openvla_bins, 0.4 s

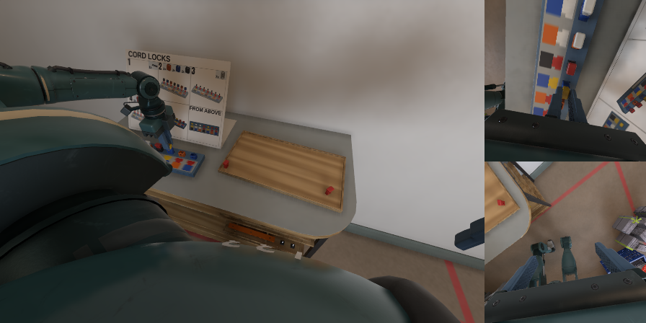R 336 129 219, 0 67 74, 77 47 -43, 110. L -258 -61 659, 1 67 74, 27 -71 65, 13. Base. Head 40 48. Camera 1281, 0 -67 -74

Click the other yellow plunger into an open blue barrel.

128 128 128 128 128 128 255 128 133 133 128 128 128 62 128 128 128 128 128
